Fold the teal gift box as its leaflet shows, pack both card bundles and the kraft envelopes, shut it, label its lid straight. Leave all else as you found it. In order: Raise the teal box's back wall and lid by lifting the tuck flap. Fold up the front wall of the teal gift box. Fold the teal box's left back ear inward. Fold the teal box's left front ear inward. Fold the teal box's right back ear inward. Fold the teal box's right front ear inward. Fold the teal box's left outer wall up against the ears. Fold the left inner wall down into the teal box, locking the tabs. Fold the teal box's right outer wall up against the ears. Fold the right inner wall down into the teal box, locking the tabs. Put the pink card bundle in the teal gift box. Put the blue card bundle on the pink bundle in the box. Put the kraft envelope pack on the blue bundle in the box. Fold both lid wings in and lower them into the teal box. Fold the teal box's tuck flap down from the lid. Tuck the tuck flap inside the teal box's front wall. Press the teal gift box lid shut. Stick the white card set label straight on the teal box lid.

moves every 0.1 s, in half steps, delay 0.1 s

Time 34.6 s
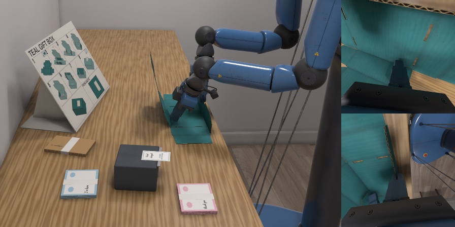C525 R532665639499596473599504511001e609611676 L505671613462589525505529404000e602611570

L508494499498500499500
L538472500496500492500
L569446497494502485500
L577436480491502480500
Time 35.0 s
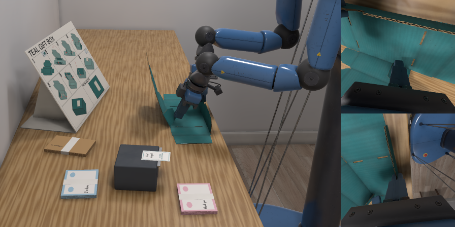C525 R532665639499596473599504511001e609611676 L514665612467591523506526404000e607611568

L577438462489500478500
L581460444491500482500
L587486436494500485500
L594512450496500489500
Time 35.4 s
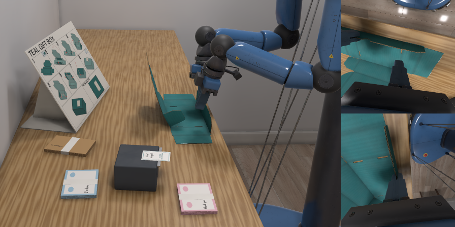C525 R532665639499596473599504511001e609611676 L529656603478596517508519402000e614611565

L592530471497500495500
L559554494
L515568507
L475548493
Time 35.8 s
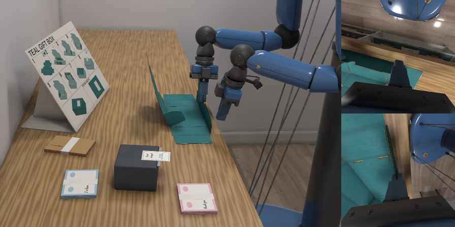C525 R532665639499596473599504511001e609611676 L544667598481597515509517402000e629609559

L449518474
L439502480
L440498498
L443498523
